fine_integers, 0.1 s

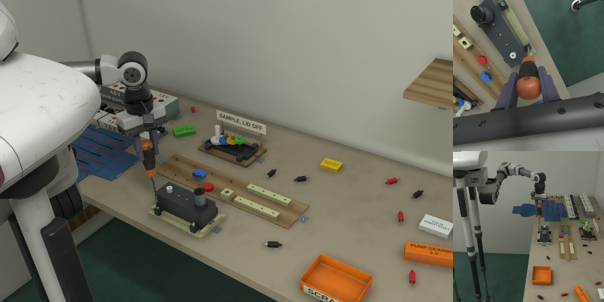R 588 50 203, 0 -1 -100, -90 43 0, 31. Camera -229 -677 892, 72 44 -55, 49 -87 -6
58811,4963,20347,16782,-26484,81,3115

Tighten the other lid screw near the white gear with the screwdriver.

58917,4964,19947,10262,-29616,56,2235
